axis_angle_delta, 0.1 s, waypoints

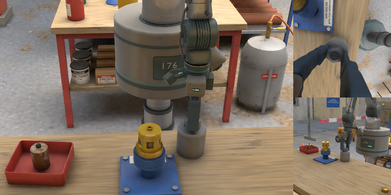R 486 -59 100, 0 0 -100, -93 38 0, 39. Camera 1311 -431 721, -82 24 -53, 28 96 0

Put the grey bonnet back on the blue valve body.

position: 0.0 -0.1 0.9; rotation: -0.04 -0.54 -0.84 0.7; gripper: 0.0
